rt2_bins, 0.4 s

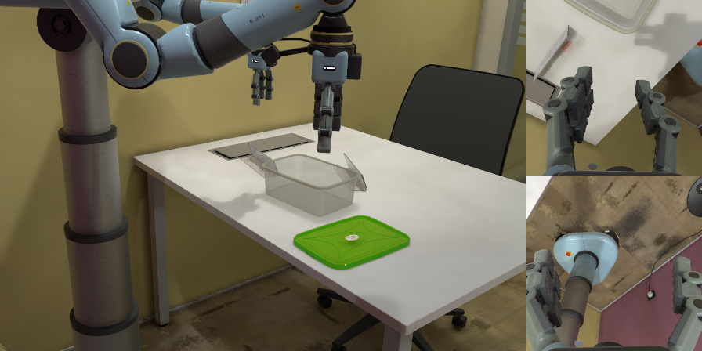R 515 -241 390, 0 0 -100, 0 -100 0, 104. L 310 474 290, 2 12 -99, -27 -96 -12, 45. Camera 529 -1101 647, -12 93 -35, 99 14 2

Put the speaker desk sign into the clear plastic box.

0 128 128 128 128 128 128 0 116 202 98 155 132 69 146
